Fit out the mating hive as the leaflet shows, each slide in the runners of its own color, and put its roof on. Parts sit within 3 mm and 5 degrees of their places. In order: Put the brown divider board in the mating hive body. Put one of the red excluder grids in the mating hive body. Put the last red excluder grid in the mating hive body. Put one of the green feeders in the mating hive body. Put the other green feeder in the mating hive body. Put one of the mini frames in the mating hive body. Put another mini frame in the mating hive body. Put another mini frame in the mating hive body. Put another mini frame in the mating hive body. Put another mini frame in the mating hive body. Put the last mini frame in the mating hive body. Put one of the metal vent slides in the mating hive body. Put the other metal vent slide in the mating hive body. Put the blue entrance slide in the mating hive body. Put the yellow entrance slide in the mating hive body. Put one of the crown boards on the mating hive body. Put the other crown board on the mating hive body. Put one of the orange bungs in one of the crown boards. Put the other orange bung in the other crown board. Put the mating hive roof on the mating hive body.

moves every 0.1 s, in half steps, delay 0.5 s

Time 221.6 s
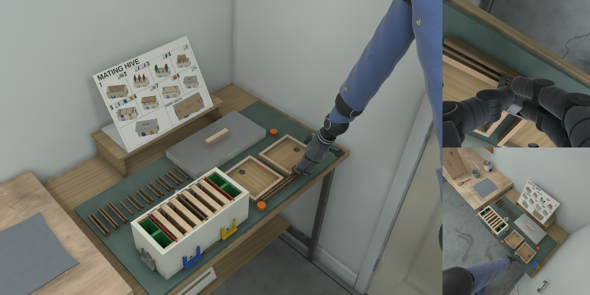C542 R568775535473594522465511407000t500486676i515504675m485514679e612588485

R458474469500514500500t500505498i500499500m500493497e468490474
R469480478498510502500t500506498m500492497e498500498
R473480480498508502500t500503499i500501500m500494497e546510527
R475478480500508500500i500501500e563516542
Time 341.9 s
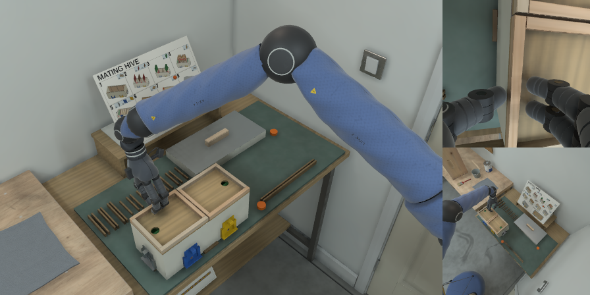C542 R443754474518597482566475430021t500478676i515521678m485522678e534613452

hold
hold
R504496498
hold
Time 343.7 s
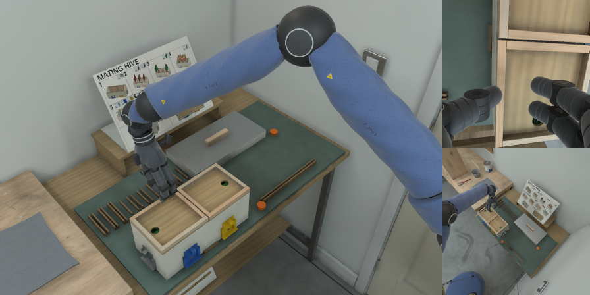C542 R455742477516598484567478429035t500470677i515528678m485528678e546600453

R604496532506500506500e553470507
R604496530506500506500
R604498530506500504500
R602500530506500504500
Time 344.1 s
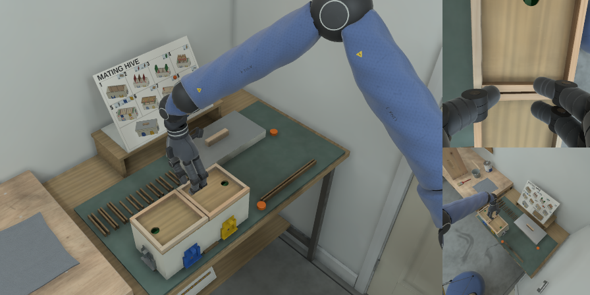C542 R476743484511599489568484428037t500470677i515529678m485529678e561589456

R600504530506500504500e544480505
R598508530506500504500e545486509
R590526526506500504500e553506543
R580546523504500504500e546524563
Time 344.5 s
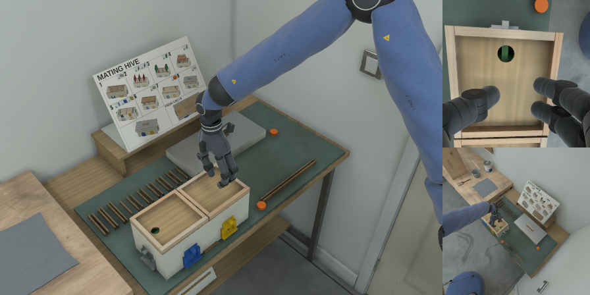C542 R498743491506600493568491427037t500470677i515529678m485529678e576581458

R557570518504500502500e527548584
R535588510e499560582
R522598503502500500500e470564566
R518594503
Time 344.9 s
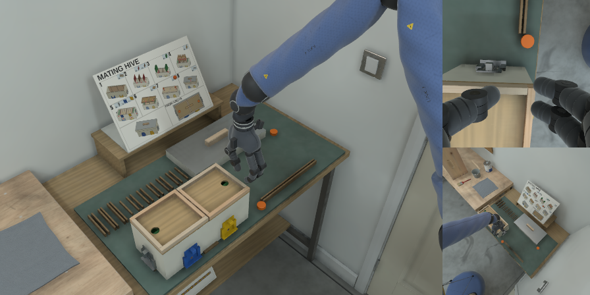C542 R518746498503600497568496427037t500470677i515529678m485529678e589577461

R516578501502500502500
R514562501
R512540501
R508524501
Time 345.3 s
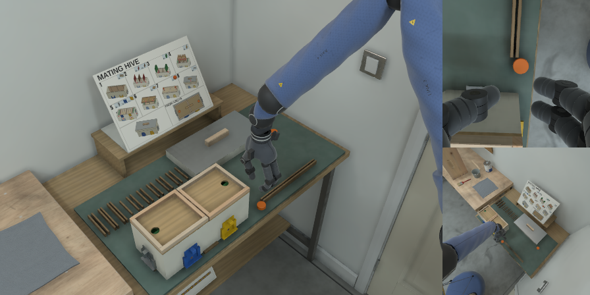C542 R527764501501600499569498427037t500470677i515529678m485529678e591587476

R504510500
hold
hold
hold
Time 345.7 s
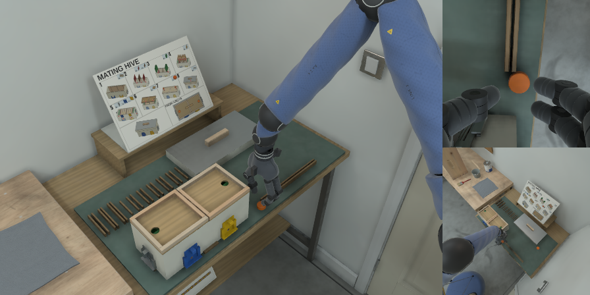C542 R529779502501600499569499427037t500470677i515529678m485529678e586596484

R502504498
R502512498
R500518498
R500518498502498502500
R502518498
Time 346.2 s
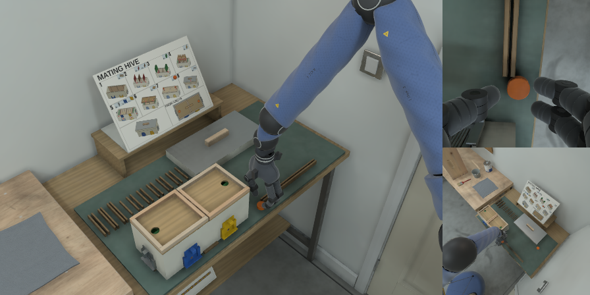C542 R529780502501600499568499427037t500470677i515529678m485529678e586597484

R504516498
R502510500
R502504500
R502500500
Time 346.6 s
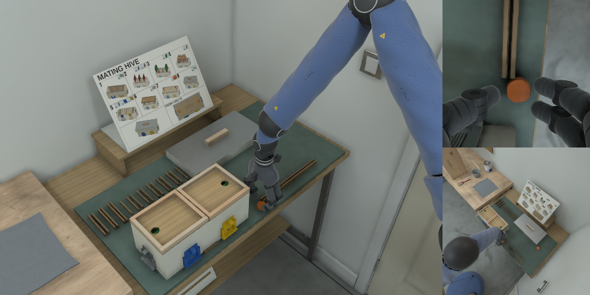C542 R529784502500600500569500428037t500470677i515529678m485529678e584600486

hold
hold
hold
Rt500505500i500495500m500496500
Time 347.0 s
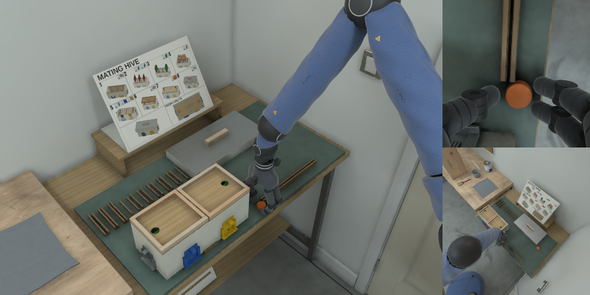C542 R529787501500600500569500428037t500470677i515529678m485529678e583602487

Rm500495500
Rt500505500i500495500m500495500
Rt500505500i500495500m500495500
Rt500505500i500495500m500495500
Rt500501500i500495500m500495500
Rt500502499i500498499m500499499
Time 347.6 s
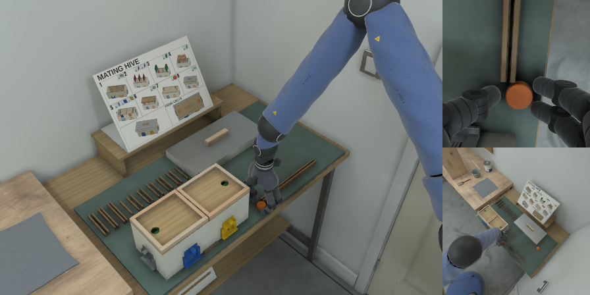C542 R529788502500600500569500428030t500473677i515526678m485526678e583602487

Rt500506497i500496498m500497498
Rt500510497i500495498m500496498
Rt500509497
Ri500494498m500495499
hold
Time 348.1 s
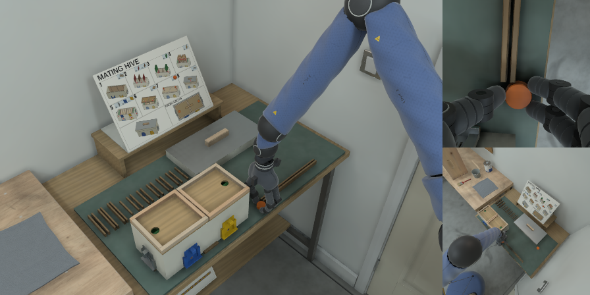C542 R529787501500600500569500428024t500475677i515522679m485522678e583602487

hold
R502492500m500494498
R502484500
R502466498
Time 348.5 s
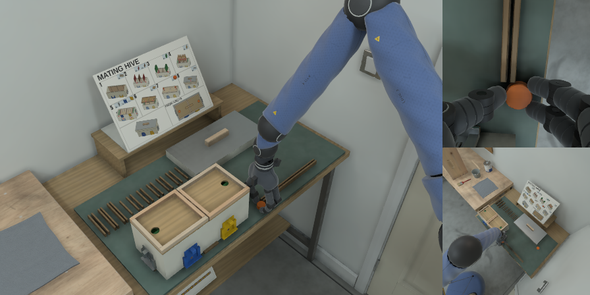C542 R529788502500600500569500428022t500477676i515522678m485522678e583602487

R500446496
R496422494e518456467
R491402491
R487394489498498498500
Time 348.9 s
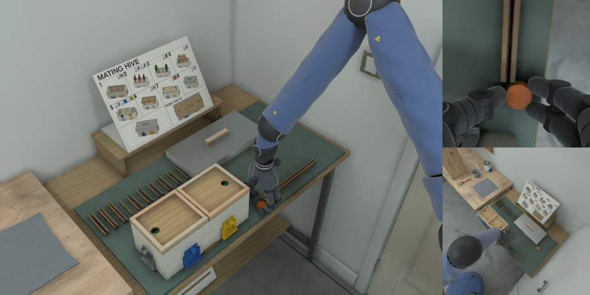C542 R529787502500600500569500428022t500477676i515522678m485522678e583601487

R483394487e547460475
R475400484498498500500e567484510
R465410478500496500500e573512542
R446434467500494500500e544540561
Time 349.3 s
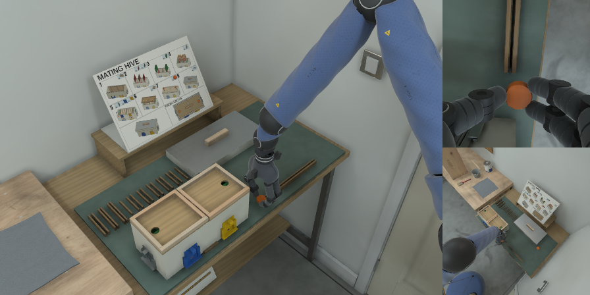C542 R528774501500600501569501428022t500477676i515522678m485522678e589591479

R427458456500494498500e507564572
R413480447500494498500e466566558
R406494444500492498500e432550526
R406498440500490498500e414534501
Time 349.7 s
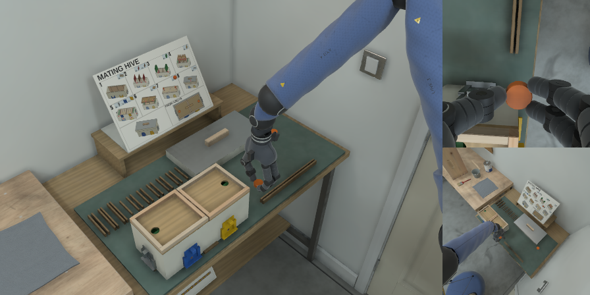C542 R523752498500600500570500429022t500477676i515522678m485522678e604585479

R408498440500492500500e411528492
R410496444500492502500e413526487
R410496446500492502500e413526481
R410498446500492502500e412528477
